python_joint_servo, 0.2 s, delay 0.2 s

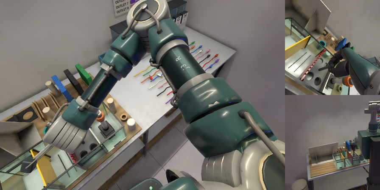R joints 97 11 -116 124 42 -76 106, 402 104 195, 4 -5 -100, 94 35 2, 2, tips 14 37 124, 24 55 125, 5 54 126, -10 43 56, -22 42 51. Torso joints 772. Base. Head -28 54. Camera 118 -36 704, 51 -27 -81, -47 -88 0
arm.servo_j([1.689, 0.186, -2.028, 2.161, 0.731, -1.320, 1.846])
arm.gripper.move(0.002)
arm.move_thumb(0.014, 0.037, 0.124)
arm.move_index(0.024, 0.055, 0.125)
arm.move_middle(0.005, 0.054, 0.126)
arm.move_ring(-0.010, 0.043, 0.056)
arm.move_little(-0.022, 0.042, 0.051)
torso.move(0.772)
base.move(0.000, 0.000, 0.000)
head.move(-0.490, 0.949)

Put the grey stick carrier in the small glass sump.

arm.servo_j([1.524, 0.207, -2.027, 2.112, 0.590, -1.359, 1.804])
arm.gripper.move(0.000)
arm.move_thumb(0.017, 0.055, 0.118)
arm.move_index(0.021, 0.045, 0.121)
arm.move_middle(0.005, 0.046, 0.122)
arm.move_little(-0.021, 0.041, 0.052)
